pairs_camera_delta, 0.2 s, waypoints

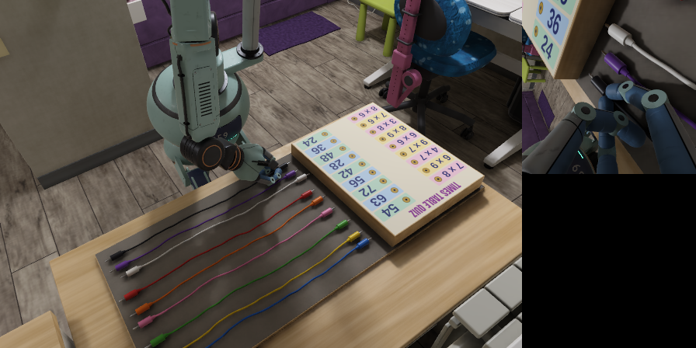R 39 -13 1060, 66 16 74, -53 80 30, 14, tips 0 29 102, 8 0 144, -8 0 144. Base. Camera 780, -7 -69 -72

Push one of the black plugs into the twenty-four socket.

position x=+1 y=-18 z=-16 rotation rx=-0.6 ry=-0.5 rz=+0.6 grip=-14 thumb thumb_x=+0 thumb_y=+0 thumb_z=+1 index index_x=-13 index_y=-1 index_z=-7 middle middle_x=+12 middle_y=-1 middle_z=-7 | base forward=+0 left=+0 turn_left=+0.0
